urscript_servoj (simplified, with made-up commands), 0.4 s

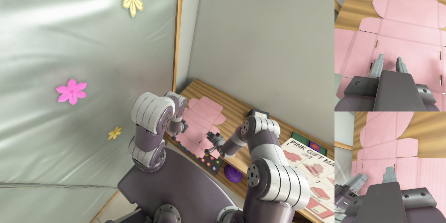R joints -22 55 36 94 -22 -51 40, 454 40 817, 51 52 -69, 20 -85 -49, 0. L joints 7 22 96 63 -4 -43 -5, 421 227 791, 67 4 -75, 0 -100 -6, 37. Torso joints 764. Base. Head 39 56. Camera -3 46 1627, 43 35 -83, 63 -78 0
right: servoj([-0.3842, 0.9538, 0.6245, 1.6426, -0.3807, -0.8884, 0.6962])
right: rq_move(255)
left: servoj([0.1300, 0.3811, 1.6816, 1.0948, -0.0617, -0.7468, -0.0954])
left: rq_move(153)
set_torso([0.764])
set_base([0.000, 0.000, 0.0000])
set_head([0.6804, 0.9823])

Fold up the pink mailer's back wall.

right: servoj([-0.0147, 0.9861, 0.4883, 1.6230, -1.1215, -0.9752, 1.1574])
left: servoj([0.2217, 0.4034, 1.6736, 1.1288, -0.4590, -0.8157, -0.0784])
left: rq_move(50)
set_base([0.000, 0.000, 0.0001])
